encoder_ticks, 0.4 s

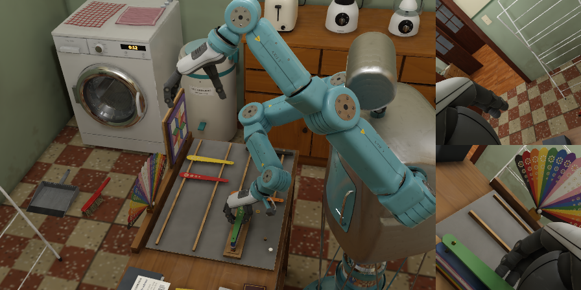R joints 71 19 -93 116 27 -108 111, 428 -64 77, 3 -5 -100, 94 -34 4, 18, tips 15 30 125, 24 63 125, 6 63 125. L joints 142 -14 -48 11 52 -105 22, 534 51 636, 0 0 -100, -100 0 0, 96, tips 15 12 123, 21 -106 124, 4 -106 125. Torso joints 313. Base. Camera 574 945 1225, -7 -77 -63, -99 12 -4
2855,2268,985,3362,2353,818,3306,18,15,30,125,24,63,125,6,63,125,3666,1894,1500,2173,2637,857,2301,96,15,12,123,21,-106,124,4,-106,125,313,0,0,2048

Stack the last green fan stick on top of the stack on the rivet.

2835,2281,974,3358,2325,852,3314,3,16,35,124,24,60,125,6,60,125,3666,1894,1500,2172,2637,857,2301,96,15,12,123,21,-106,124,4,-106,125,313,0,0,2048
